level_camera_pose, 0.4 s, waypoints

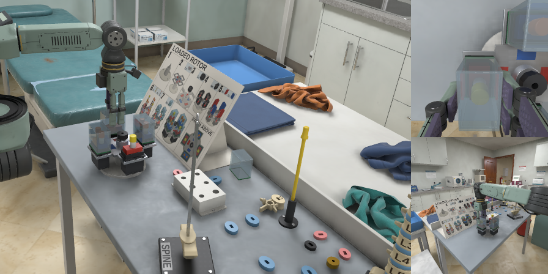R -223 651 1285, -1 100 -2, 54 -1 -84, 40. Base. Camera 788, 4 48 88, 100 -8 0
R444663571499600498554499416040 B500500500

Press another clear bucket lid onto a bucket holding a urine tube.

R444663571500600500554500416029
